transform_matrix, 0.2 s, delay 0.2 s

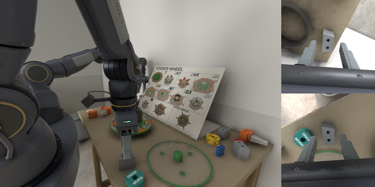R 293 -184 63, 0 0 -100, 26 96 0, 45. L 663 385 69, 0 0 -100, -37 93 0, 45. Base. Camera 175 -487 300, 47 85 -24, 87 -49 -2
right matrix: -0.964 0.264 -0.003 0.293 0.264 0.964 0.000 -0.184 0.003 -0.001 -1.000 0.063; gripper: 0.045
left matrix: -0.927 -0.374 -0.004 0.663 -0.374 0.927 0.000 0.385 0.004 0.002 -1.000 0.069; gripper: 0.045
base: 0.000 0.000 0.000

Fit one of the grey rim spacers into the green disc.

right matrix: -0.964 0.264 -0.004 0.292 0.264 0.964 -0.001 -0.185 0.003 -0.002 -1.000 0.063
left matrix: -0.923 -0.386 -0.003 0.669 -0.386 0.923 0.000 0.385 0.003 0.001 -1.000 0.063
